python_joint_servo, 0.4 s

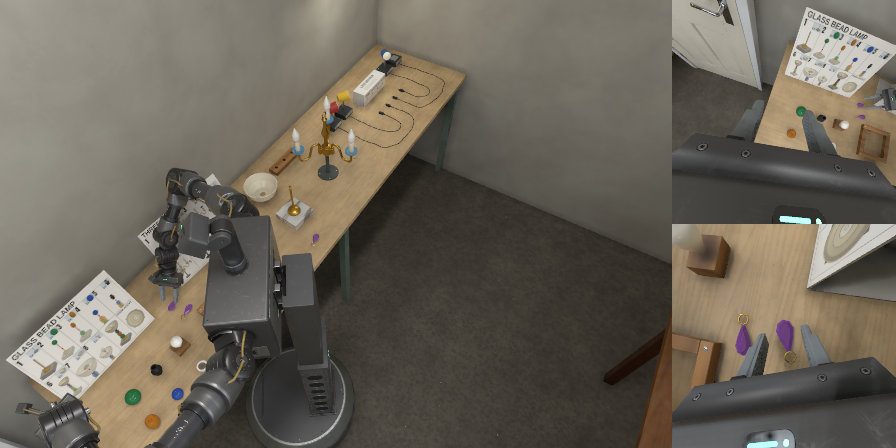R joints 71 47 -122 96 -17 0 -123, 469 -240 48, 15 52 -84, 96 -27 0, 46. L joints 135 60 -122 119 -53 5 -59, 552 319 474, 52 -32 -79, -52 -86 0, 55. Torso joints 933. Base. Camera -222 700 1752, -2 -59 -80, -100 7 -4
right.servo_j([1.239, 0.827, -2.123, 1.681, -0.294, 0.001, -2.152])
right.gripper.move(0.046)
left.servo_j([2.348, 1.040, -2.123, 2.072, -0.921, 0.088, -1.028])
left.gripper.move(0.055)
torso.move(0.933)
base.move(0.000, 0.000, 0.000)

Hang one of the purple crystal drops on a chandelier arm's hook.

right.servo_j([1.172, 0.759, -2.112, 1.594, -0.257, 0.003, -2.160])
left.servo_j([2.349, 1.040, -2.122, 2.074, -0.921, 0.087, -1.027])
